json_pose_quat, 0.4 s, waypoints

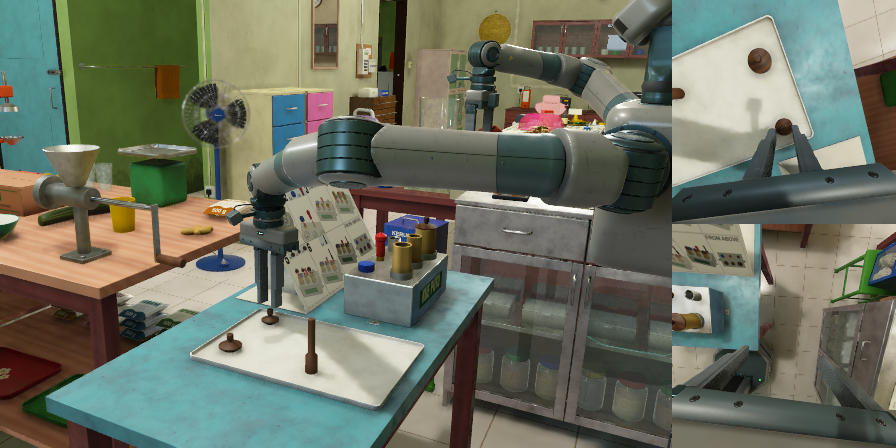R 505 -353 320, 0 0 -100, 0 -100 0, 128. L 713 322 60, 0 0 -100, 99 -12 0, 30. Base. Camera -25 1260 550, 50 -82 -26, -85 -53 2
{"right": {"position": [0.505, -0.353, 0.320], "rotation": [0.000, -1.000, 0.000, 0.001], "gripper": 0.128}, "left": {"position": [0.713, 0.322, 0.060], "rotation": [0.001, -0.748, -0.664, 0.000], "gripper": 0.030}, "base": [0.000, 0.000, 0.000]}

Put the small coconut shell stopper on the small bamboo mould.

{"right": {"rotation": [0.000, -1.000, 0.000, 0.000]}, "left": {"position": [0.713, 0.319, 0.037]}}
